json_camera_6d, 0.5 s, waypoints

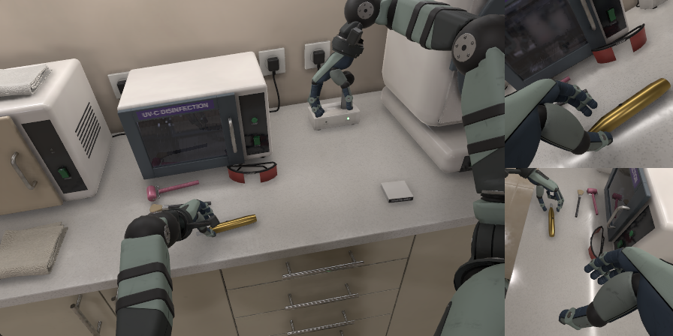R 175 -129 769, 25 95 16, -81 12 57, 58, tips 13 4 105, 18 74 105, 3 75 105, -10 75 102. L -98 133 825, 46 54 71, 23 70 -68, 34, tips 13 -16 105, 20 -64 105, 6 -62 106, -9 -34 52. Camera 642, -10 -77 -63
{"right": {"position": [0.175, -0.129, 0.769], "rotation": [-0.526, 0.274, -0.805, -0.813, 0.118, 0.570], "gripper": 0.058, "thumb": [0.013, 0.004, 0.105], "index": [0.018, 0.074, 0.105], "middle": [0.003, 0.075, 0.105], "ring": [-0.010, 0.075, 0.102]}, "left": {"position": [-0.098, 0.133, 0.825], "rotation": [0.859, -0.474, -0.193, 0.234, 0.698, -0.677], "gripper": 0.034, "thumb": [0.013, -0.016, 0.105], "index": [0.020, -0.064, 0.105], "middle": [0.006, -0.062, 0.106], "ring": [-0.009, -0.034, 0.052]}}

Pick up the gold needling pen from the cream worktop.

{"right": {"position": [0.175, -0.129, 0.769], "rotation": [-0.526, 0.274, -0.805, -0.813, 0.117, 0.571], "gripper": 0.057, "thumb": [0.013, 0.004, 0.104], "index": [0.018, 0.075, 0.105], "middle": [0.003, 0.074, 0.105], "ring": [-0.010, 0.076, 0.102]}, "left": {"position": [-0.066, 0.123, 0.827], "rotation": [0.972, -0.146, 0.183, 0.233, 0.688, -0.687], "gripper": 0.037, "thumb": [0.013, -0.015, 0.105], "index": [0.020, -0.064, 0.105], "middle": [0.006, -0.063, 0.106], "ring": [-0.009, -0.034, 0.055]}}
